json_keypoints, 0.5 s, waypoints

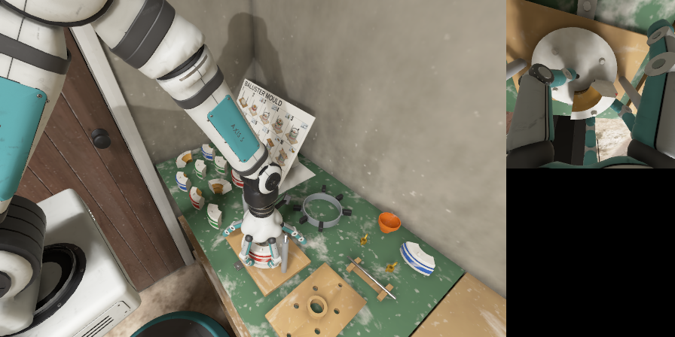R 440 -126 55, -10 -8 -99, -78 -61 12, 73, tips 0 -48 146, 107 -35 134, 24 33 147, -26 35 147, -109 -35 131. Base. Camera 207 -376 645, 50 56 -66, 71 -70 -6
{"arm": {"points": [452.0, -116.9, 173.9, 476.8, -97.9, 49.1, 404.0, -154.2, 60.5], "thumb": [0.0, -48.5, 146.4], "index": [106.6, -35.1, 133.5], "middle": [24.3, 33.4, 146.5], "ring": [-25.6, 35.1, 146.6], "little": [-108.8, -35.4, 131.5]}, "base": [0.0, 0.0, 0.000]}

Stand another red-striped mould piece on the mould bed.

{"arm": {"points": [452.6, -116.2, 192.3, 478.2, -96.6, 67.4, 403.9, -154.1, 79.1], "thumb": [0.0, -51.3, 146.3], "index": [106.2, -35.1, 133.8], "middle": [24.7, 34.0, 146.7], "ring": [-25.8, 35.1, 146.6], "little": [-108.9, -35.4, 131.4]}}
